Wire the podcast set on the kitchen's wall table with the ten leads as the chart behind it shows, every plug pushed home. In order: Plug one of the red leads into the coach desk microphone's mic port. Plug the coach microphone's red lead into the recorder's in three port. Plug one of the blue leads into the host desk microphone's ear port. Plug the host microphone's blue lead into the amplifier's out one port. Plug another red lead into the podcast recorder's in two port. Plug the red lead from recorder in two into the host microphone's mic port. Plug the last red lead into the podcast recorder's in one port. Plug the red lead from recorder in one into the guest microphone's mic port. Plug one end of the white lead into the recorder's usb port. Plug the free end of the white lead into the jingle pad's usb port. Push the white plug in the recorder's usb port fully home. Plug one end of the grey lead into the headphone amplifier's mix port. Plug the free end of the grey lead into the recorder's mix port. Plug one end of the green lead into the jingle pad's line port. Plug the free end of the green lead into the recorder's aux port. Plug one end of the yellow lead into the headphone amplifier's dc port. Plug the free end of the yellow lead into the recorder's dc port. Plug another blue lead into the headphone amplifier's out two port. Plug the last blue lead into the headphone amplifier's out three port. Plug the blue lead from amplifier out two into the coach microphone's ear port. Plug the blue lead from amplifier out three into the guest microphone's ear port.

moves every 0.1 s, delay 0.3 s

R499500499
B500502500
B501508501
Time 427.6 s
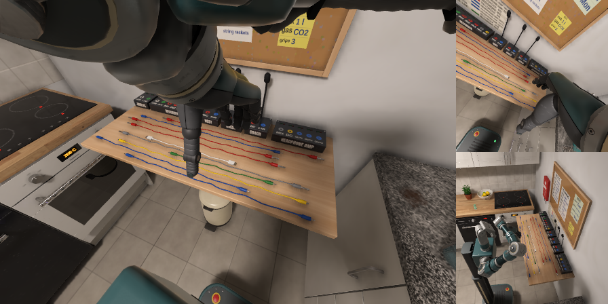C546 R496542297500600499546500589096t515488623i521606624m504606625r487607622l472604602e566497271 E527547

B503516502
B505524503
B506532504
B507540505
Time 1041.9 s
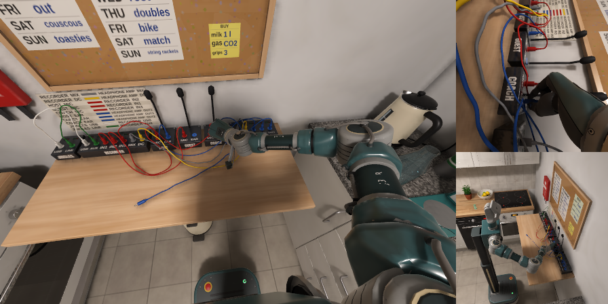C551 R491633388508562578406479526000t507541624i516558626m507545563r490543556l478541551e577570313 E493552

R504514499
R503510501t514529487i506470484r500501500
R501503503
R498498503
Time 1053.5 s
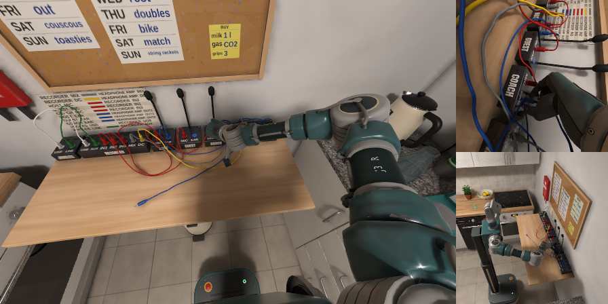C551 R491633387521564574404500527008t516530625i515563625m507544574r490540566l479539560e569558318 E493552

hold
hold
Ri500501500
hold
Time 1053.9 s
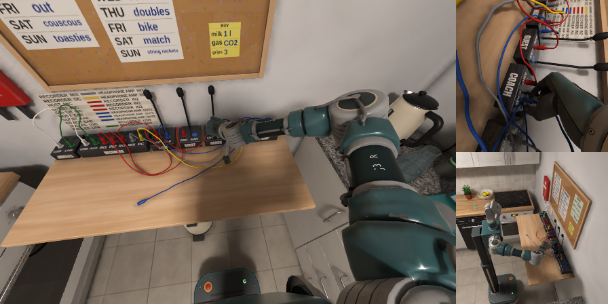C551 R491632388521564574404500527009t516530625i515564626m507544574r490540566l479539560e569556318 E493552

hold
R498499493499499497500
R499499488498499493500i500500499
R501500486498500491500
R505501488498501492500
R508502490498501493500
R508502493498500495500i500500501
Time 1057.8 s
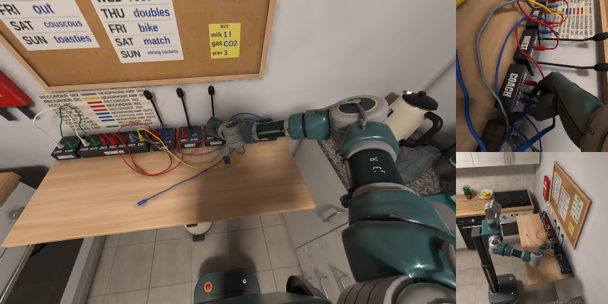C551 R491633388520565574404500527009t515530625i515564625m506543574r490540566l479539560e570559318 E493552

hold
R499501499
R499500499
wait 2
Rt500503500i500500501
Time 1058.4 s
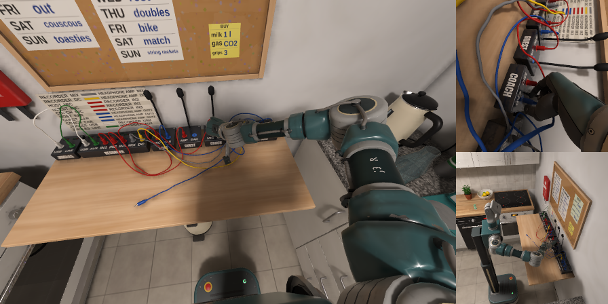C551 R491633388520565574404500527009t515530625i515564625m506543574r490540566l479539560e570559318 E493552

Rt500506500i500497501
Ri500496500
Rt500505500i500493500
Rt500500499i501493500
hold
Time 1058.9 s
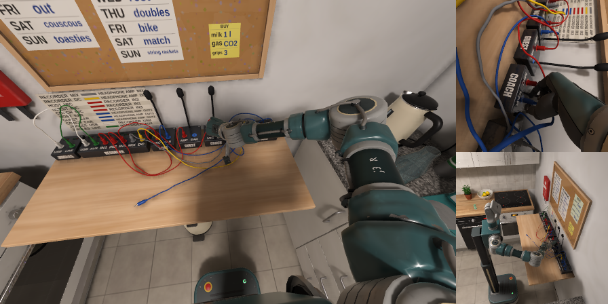C551 R491633389520565574404500527005t515533625i516563626m506543574r490540566l479539560e570559318 E493552

Rt500505499i501495499
Rt501512497i501491496m501500498r500500498l500501498
Rt501517495i502486494m501500497r500500497l501500497
Rt501518495i502485494
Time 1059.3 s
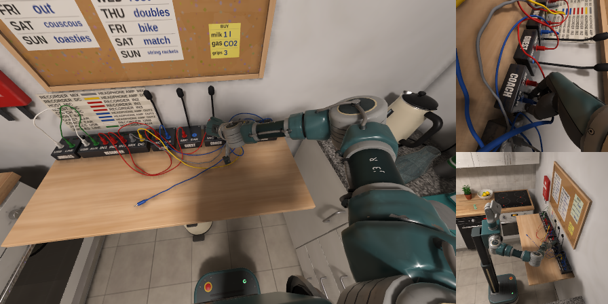C551 R491633389520565574404500527002t515533624i516557626m506543574r490540566l479539560e570559318 E493552

Rm500500497r500500497l501501497
Rm500500497r500500497l501501497
Ri503485494m500500497
Rt502517494i503484494m500500497r500500497l500500498
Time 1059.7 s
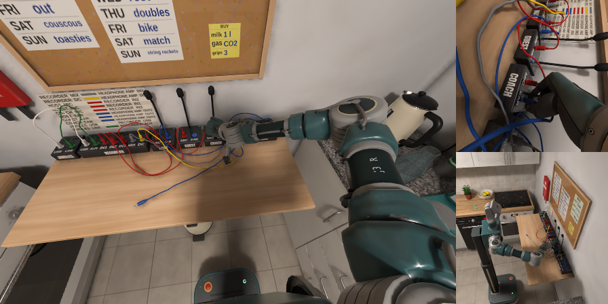C551 R491633389520565574404500527000t515536625i516557626m507543571r490540563l479539557e570559317 E493552

hold
Rm500500497r500501497l500500498
R499501499501500502500t503523491i504478491m500500497l500501498
R500502499502500506500t504532485i506470484
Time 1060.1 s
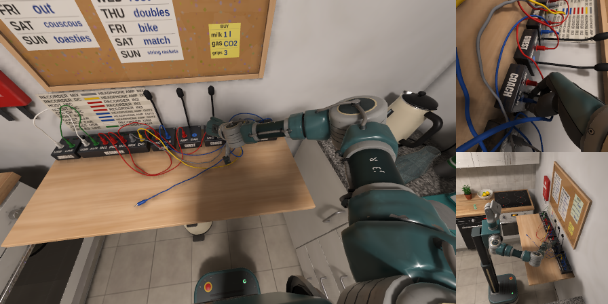C551 R491633389520565574404500527000t515536625i516557626m507543567r490540560l479540554e570559318 E493552

R501504498502500508500i506469484m500501498r499501499
R502506498502500509500t505532485r499501499l500501499
R503508498502500508500m500501498
R504510498
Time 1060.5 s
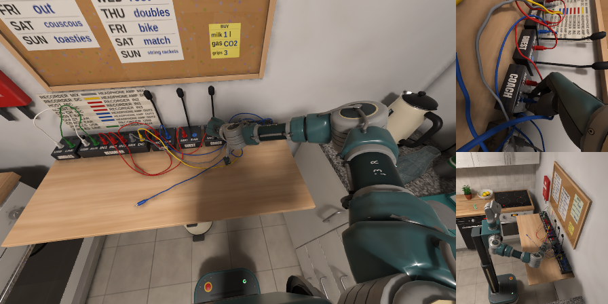C551 R491633389517564575404494527000t514537625i516557626m507544565r490541558l479541552e571562317 E493552

R504511498i506469484r500501499
R503510499
R502506499
R500501500
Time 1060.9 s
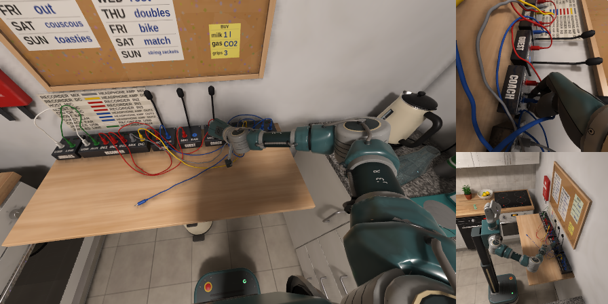C551 R491634389511564576405485526000t511538624i516557626m507545563r490542557l478542551e576569314 E493552

R499498500e497493503
R499498500
hold
hold
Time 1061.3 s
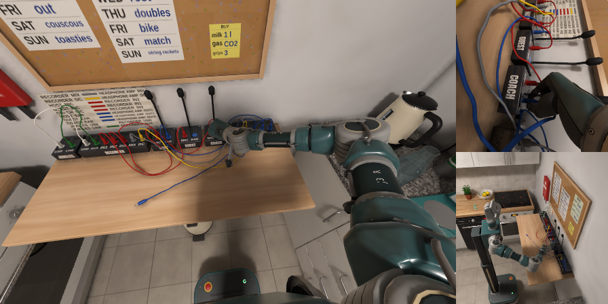C551 R491634389511564576405485526000t512538624i516557626m507545562r490542556l478542551e576569314 E493552

Rt506529487i506471486m500500501
Rt504517493i503482492m500500502r500500503l500500502
Rt503501499i501498498m500499506r500499504l501497505
Rt503494500i500505499m499499510r500498506l501498508
Rr500499504
Rt502495500i499504500l500500503
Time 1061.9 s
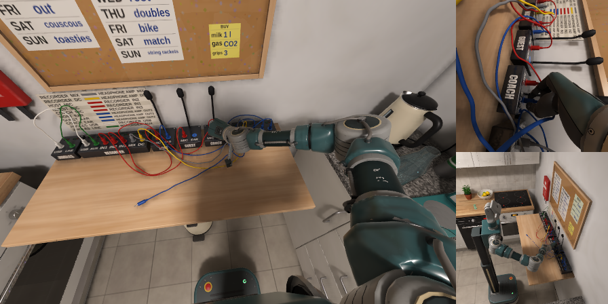C551 R491634388511564576405486526000t512537624i516557626m507545563r490542557l478542551e576568314 E493552

Rm500500502r500500502l500500502
R498499498t500499500i499500500r500500502
R498499496t500501500m500500501r500500502
R497497492r500500502
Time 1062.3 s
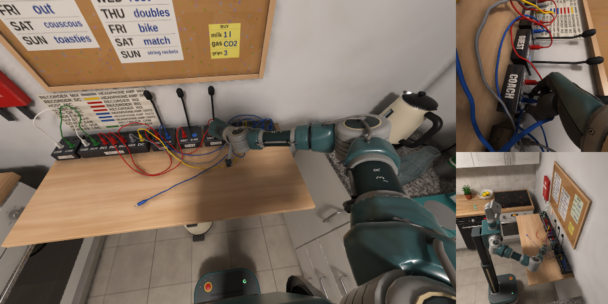C551 R491634389511564576405486527007t515531624i516562625m506543573r490541563l479539559e575568314 E493552

R497494486
R496489480
R492483474498501502500m500501501
R487478469495504503500
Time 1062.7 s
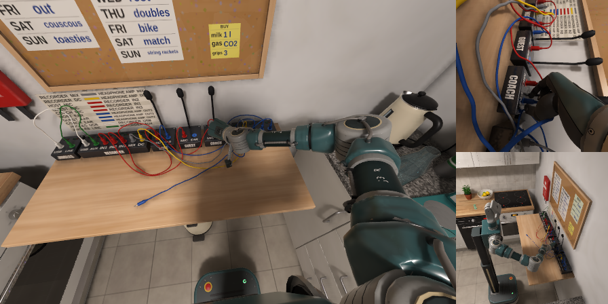C551 R491633387511564576405486526006t515532624i515562625m506543574r490541565l479539560e576568313 E493552

R480475465492506505500m500500501e496483505
R474474463489508506500e489482508
R470475462486509508500e485484509
R467478461485510508500m500500499
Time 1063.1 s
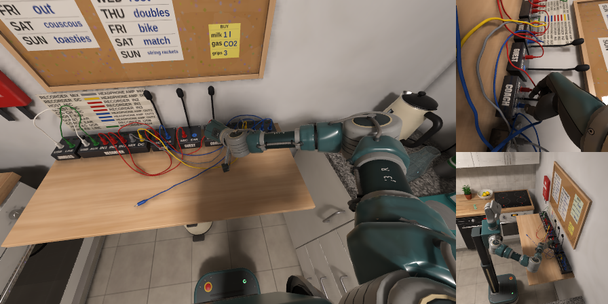C551 R487626376512568573406484530006t515532624i515562625m506544575r490541566l479539560e577563314 E493552

R465484461485510509500
R462491462485510509500
R460496463485510508500e465506510
R458498464485510508500e460507509
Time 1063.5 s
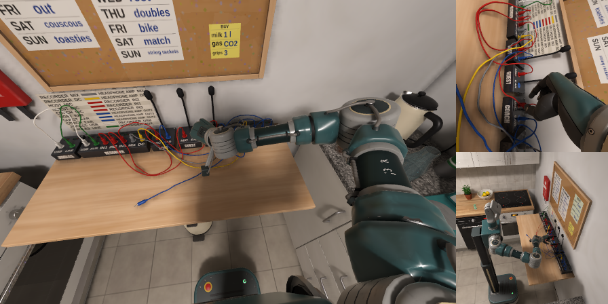C551 R476617360512581557413481545006t515532624i515562625m506544574r490541566l479539560e569559318 E493552

R458498464486510509500e462509507
R459499464486510509500
R459500463485510508500
R459500464485510508500
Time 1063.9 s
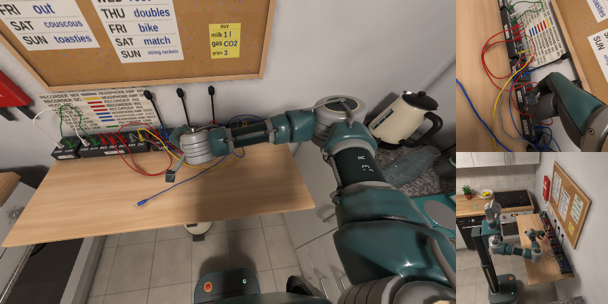C551 R460616345508593537423482561006t515532624i515562625m506544574r490541566l479539560e554562321 E493552

R460504464485510509500
R462510464486510509500e465520494
R465516465486510509500
R467522468487510508500
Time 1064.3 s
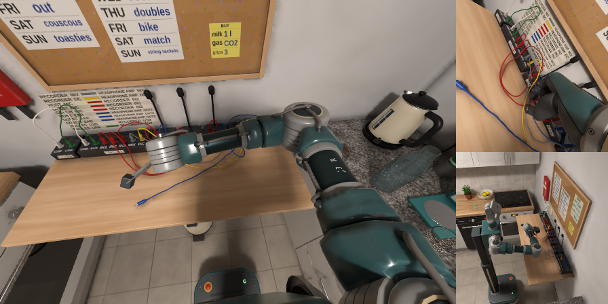C551 R445616332502598519433487573006t515532624i515562625m506544574r490541566l479539560e542567322 E493552

R473526472488508507500
R480528479491506505500
R488526487495504504500
R495521493498502502500e497511495
